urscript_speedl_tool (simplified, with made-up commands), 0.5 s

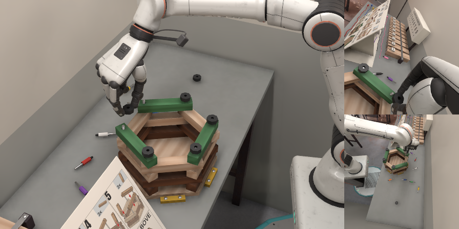R -123 749 900, 0 100 2, -74 2 -67, 12, tips 21 42 176, 22 87 179, 9 64 89, -14 62 80, -31 59 72. Base. Camera 969, 0 65 76, 100 0 0

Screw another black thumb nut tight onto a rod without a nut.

speedl(in_tool([0.007, 0.042, 0.038, 0.01, 0.01, -0.24]), a=5)
rq_move(255)
set_thumb([0.000, 0.000, 0.000])
set_index([0.000, 0.000, 0.000])
set_middle([0.000, 0.000, 0.000])
set_ring([0.000, 0.000, 0.000])
set_little([0.000, 0.000, 0.000])
set_base([0.000, 0.000, 0.000])
